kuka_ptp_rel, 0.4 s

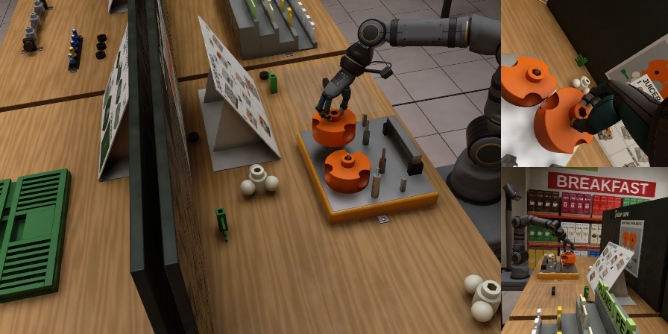R joints 26 -8 -6 105 30 59 -59, 422 -131 166, 1 -2 -100, 96 27 1, 25, tips 12 20 104, 18 57 105, 3 59 105. Torso joints 395. Base. Camera 770 867 949, -9 -74 -67, -98 19 -8

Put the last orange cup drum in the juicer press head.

PTP_REL {A1 -0.26, A2 0.21, A3 -0.28, A4 3.47, A5 1.27, A6 -3.15, A7 -2.30}
GRIP(10.9)
